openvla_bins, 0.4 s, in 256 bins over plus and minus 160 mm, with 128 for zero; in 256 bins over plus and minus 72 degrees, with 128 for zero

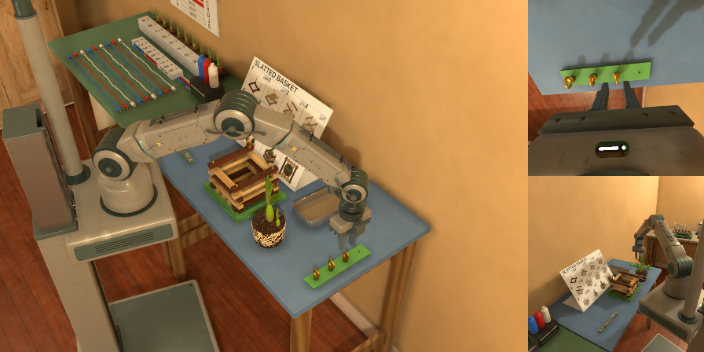R 234 192 1606, 1 75 66, 82 -39 43, 26. Base. Camera 1298, -2 -75 -66

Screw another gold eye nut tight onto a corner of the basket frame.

129 148 149 129 127 127 60 128 128 128
